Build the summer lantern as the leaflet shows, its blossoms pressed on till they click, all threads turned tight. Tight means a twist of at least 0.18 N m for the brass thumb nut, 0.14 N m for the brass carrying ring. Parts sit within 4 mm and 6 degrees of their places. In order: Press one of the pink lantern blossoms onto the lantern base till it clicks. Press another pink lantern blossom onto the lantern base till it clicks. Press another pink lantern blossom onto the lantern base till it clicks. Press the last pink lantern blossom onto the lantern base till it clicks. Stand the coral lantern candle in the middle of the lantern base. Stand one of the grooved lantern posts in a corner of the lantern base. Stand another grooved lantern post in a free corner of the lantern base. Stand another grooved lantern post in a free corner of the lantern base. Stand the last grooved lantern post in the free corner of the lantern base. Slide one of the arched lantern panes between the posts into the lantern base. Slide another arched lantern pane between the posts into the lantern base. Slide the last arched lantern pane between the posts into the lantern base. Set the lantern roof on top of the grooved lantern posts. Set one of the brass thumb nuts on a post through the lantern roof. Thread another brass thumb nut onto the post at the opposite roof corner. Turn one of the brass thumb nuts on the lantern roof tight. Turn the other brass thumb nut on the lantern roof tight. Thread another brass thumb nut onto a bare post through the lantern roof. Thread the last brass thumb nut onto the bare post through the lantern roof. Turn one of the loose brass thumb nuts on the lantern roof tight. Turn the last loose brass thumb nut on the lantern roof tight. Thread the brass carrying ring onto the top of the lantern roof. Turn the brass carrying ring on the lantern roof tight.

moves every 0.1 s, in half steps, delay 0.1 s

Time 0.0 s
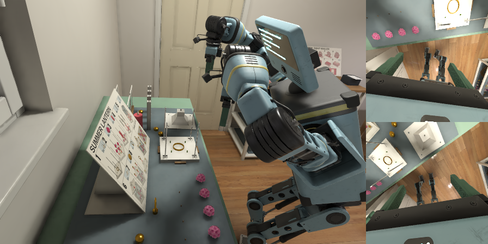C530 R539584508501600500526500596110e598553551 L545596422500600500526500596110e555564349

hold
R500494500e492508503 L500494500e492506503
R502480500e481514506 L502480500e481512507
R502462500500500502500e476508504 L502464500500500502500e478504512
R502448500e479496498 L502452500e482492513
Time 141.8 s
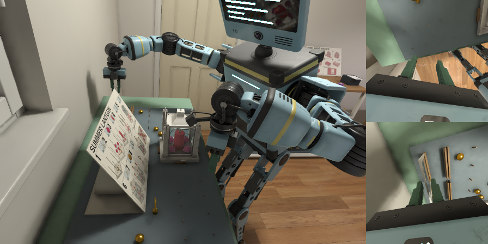C530 R420631529500600500599500511020e488565565 L532610372500600500537500593047e604569349

R500548500
R500534500
R500518500
hold
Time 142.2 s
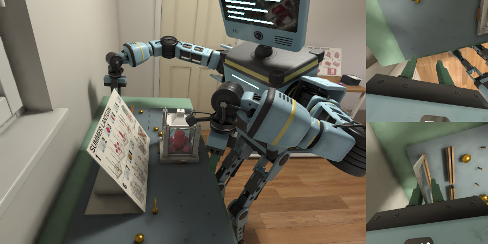C530 R420639529500600500599500511020e487569565 L532610372500600499537500593047e604569349

hold
R500498500500500500480
hold
hold
hold
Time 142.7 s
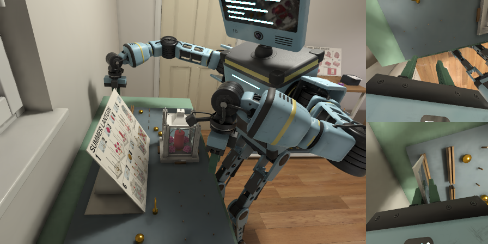C530 R420639529500600500599500511003e487569565 L532610372500600499537500593047e604569349

hold
R498488500
R498466500
R504440497500498500500e507468503
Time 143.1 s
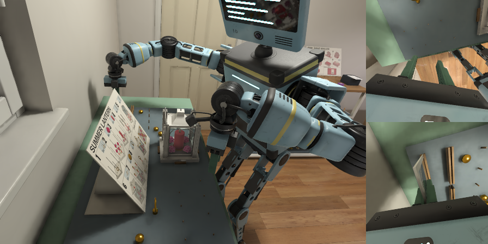C530 R420638529500600500599500511002e487569565 L532610372500600499537500593047e604569349

R509418492500494502500e509458506
R529416481500486500500e513458514
R551430466500474500500
R566446458500466500500
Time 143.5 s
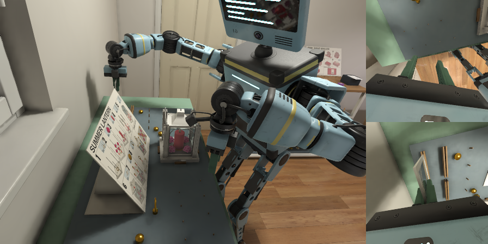C530 R424620526500600500598500519002e490559568 L532610372500600500537500593047e604569349

R571460453500464498500
R572466450502464498500
R572468450502464500500
R573468452500462500500e509480506
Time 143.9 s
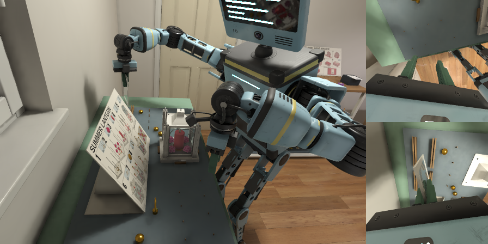C530 R438612517500600500591500542002e493555572 L532610372500600500537500593047e604569349

R573468452500462498500e508478501
R573466452500464498500e505478493
R570466451500464498500e504478489
R570468451500462500500
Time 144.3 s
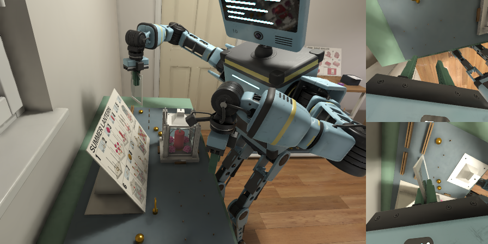C530 R454605507500600500575500566002e494551572 L532610372500600499537500593047e604569349

R572468450500462500500
R573466452500464500500
R573466452500464498500
R572468450500462498500e503472471
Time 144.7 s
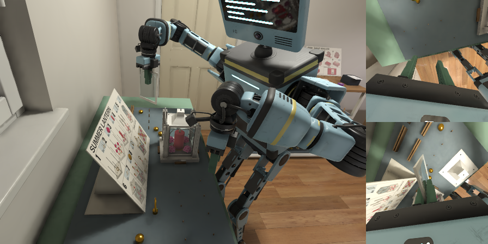C530 R470598496499600500554500584002e495546569 L532610372500600499537500593047e604569349

R572468450500462500500e504468467
R572466450500464500500e503470463
R571468453500464500500e503474459
R571470453500464500500e504474457
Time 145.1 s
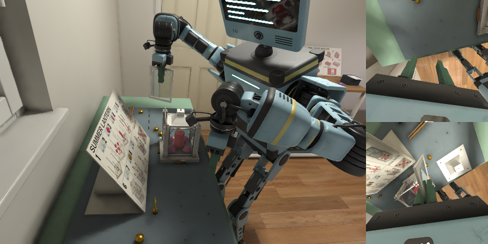C530 R486590485499600500528500596002e496540561 L532610372500600499537500593047e604569349

R573466452500462500500e506474454
R571474453500464500500e506476452
R565490456500466498500e504484453
R545510469500476498500
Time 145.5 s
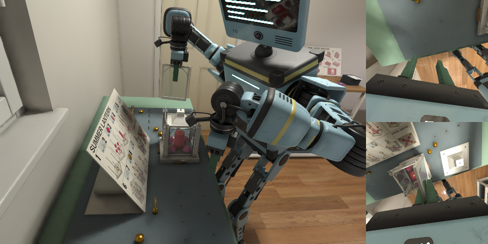C530 R501584474499600500500500600002e497534551 L532610372500600499537500593047e604569349

R520530486500490500500
R504528497
hold
R500502500
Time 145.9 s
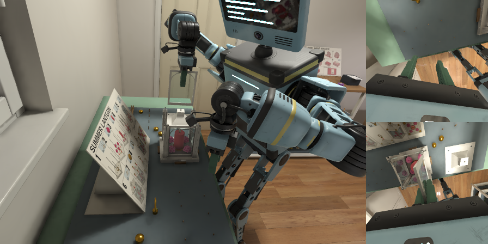C530 R507588470499600500489500599002e496535546 L532610372500600499537500593047e604569349

hold
hold
R498506500500500498500
R496514499
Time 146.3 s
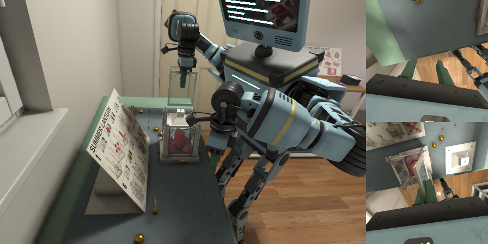C530 R507588470499600500489500599002e496535547 L532610372500600499537500593047e604569349

R496520499502500498500
R498522500502500498500
R498522500
R500518500
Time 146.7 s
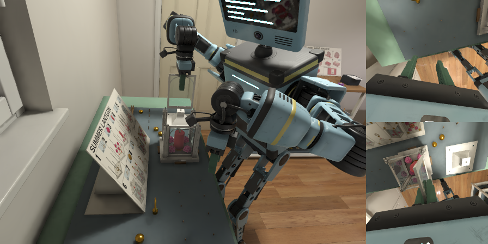C530 R507592470501600500489500599002e494537546 L532610372500600500537500593047e604569349

R500514500
R500512500
R500508500
R500504500
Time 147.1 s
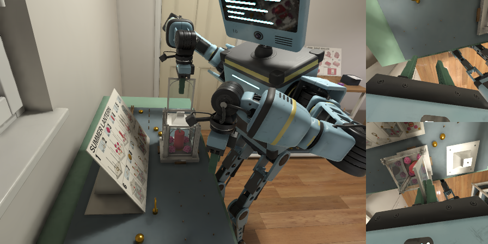C530 R507596470501600500489500599002e493539546 L532610372500600499537500593047e604569349

hold
hold
R500502500
R500518500e498502502
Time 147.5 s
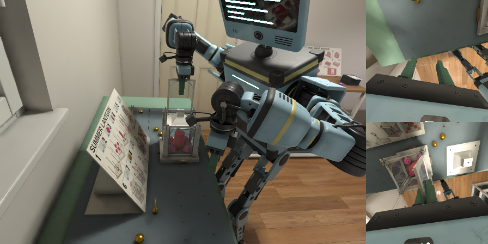C530 R507596470501600500489500599002e493539546 L532610372500600499537500593047e604569349

R500538500e496508499
R500562500e489520496
R500578500e483532495
R500584500e482534493
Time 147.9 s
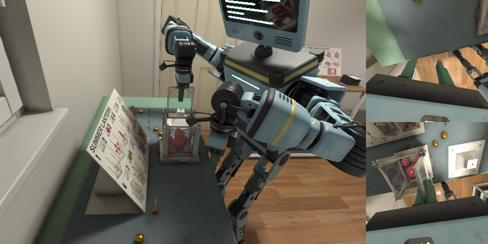C530 R507607470501600501489500599002e492541545 L532610372500600499537500593047e604570349

R500586498e482536491
R502584498e485534484
R502578500
R500558500
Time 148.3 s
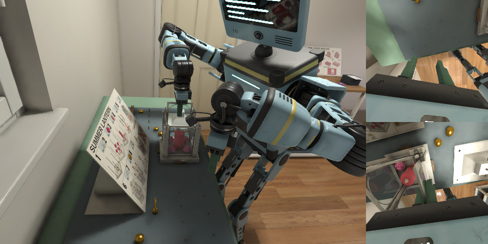C530 R507626470501600501489500599002e488549542 L532610372500600499537500593047e604569349

R498538500
R500524500
R500516500
R500508500
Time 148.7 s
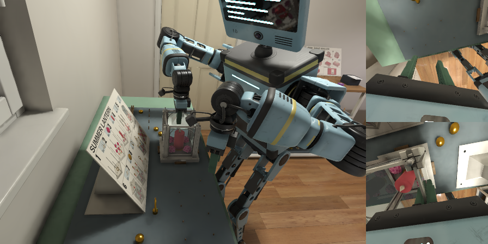C530 R507634470501600500489500599002e487554540 L532610372500600499537500593047e604569349

hold
hold
R500500500
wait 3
R500500500500500500518
hold
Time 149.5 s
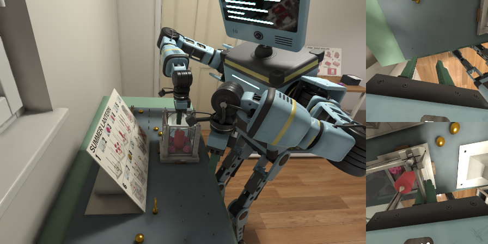C530 R507634470501600500489500599002e487555540 L532610372500600499537500593047e604569349

hold
hold
R500494500
R500478500
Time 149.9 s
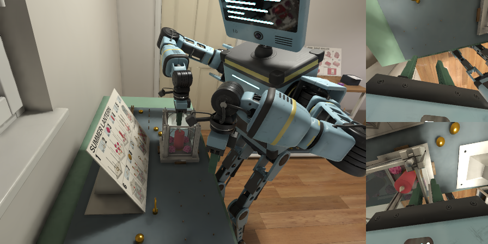C530 R507634470501600500489500599020e487554540 L532610372500600499537500593047e604569349

R500458502
R500438502
R500422502
R501414504e517460515
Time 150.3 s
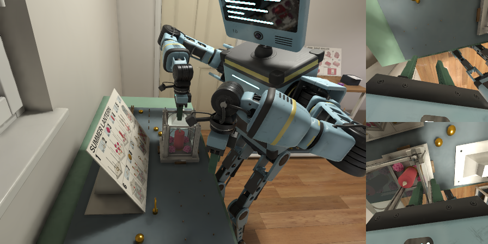C530 R507623470501600500489500599020e489549543 L532610372500600499537500593047e604569349

R501430518499500496500e516468530
R503468552501502492500
R506508578502502489500
R506536588502504487500
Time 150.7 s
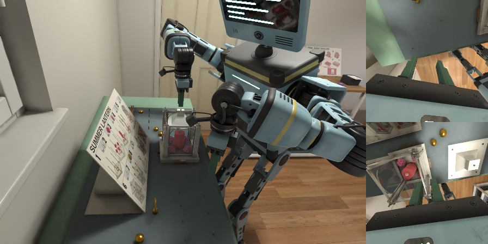C530 R507611475504600500490500599020e491545551 L532610372500600500537500593047e604569349

R505548586502504487500
R505552584502502487500e513542585
R505552584502502487500
R505552584502504487500
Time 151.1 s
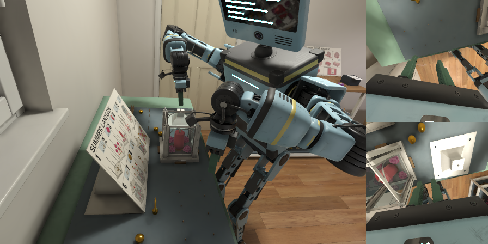C530 R509622497514599501492500600020e493557575 L532610372500600500537500593047e604569349

R505552584502504487500
R504548581502502489500
R505544570503502491500
R505532552501502494500
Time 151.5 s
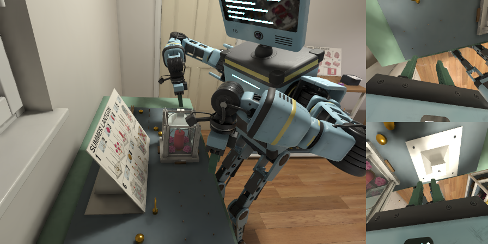C530 R510632513522598501494500600020e499566589 L532610372500600500537500593047e604569349

R502520532501502496500
R501508514
hold
hold
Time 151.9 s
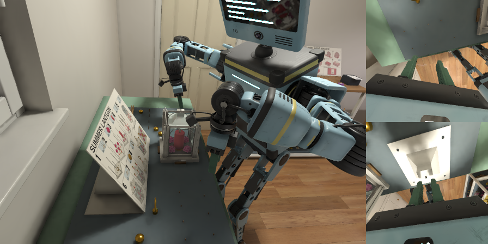C530 R511637521526597501496500600020e504571596 L532610372500600500537500593047e604569349

hold
R500514500500500500538
R502528498
R502540498e493504493
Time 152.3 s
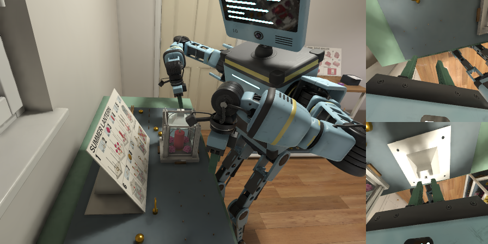C530 R511638521526597502496500600028e504571596 L532610372500600499537500593047e604569349

R500544500e492502491
R500540500e493508493
R500530500e495510497
R500514500
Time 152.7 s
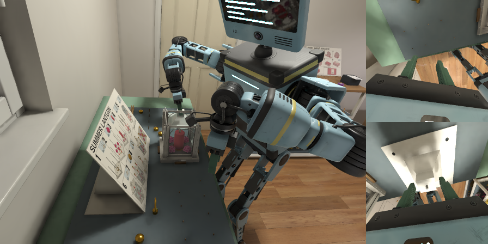C530 R511647521526597502496499600058e502573594 L532610372500600500537500593047e604570349

R500502500498498500500
hold
R500500500500500500500
R500500500500502500470
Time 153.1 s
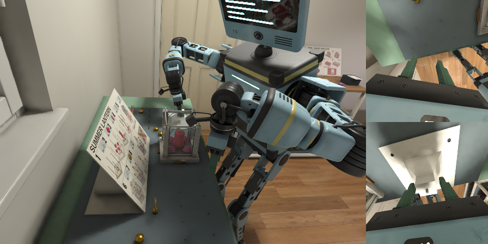C530 R511649521526597501495500600058e502574594 L532610372500600500537500593047e604570349

R500500500
hold
hold
R500496500
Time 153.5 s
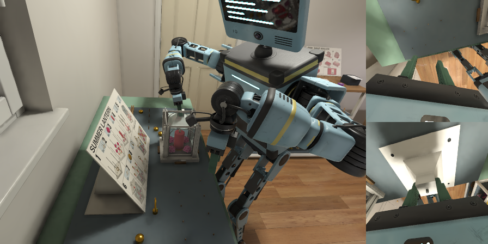C530 R511649521526597501495500600040e502574594 L532610372500600499537500593047e604570349

R500480500
R500460500
R500434500
R500412498
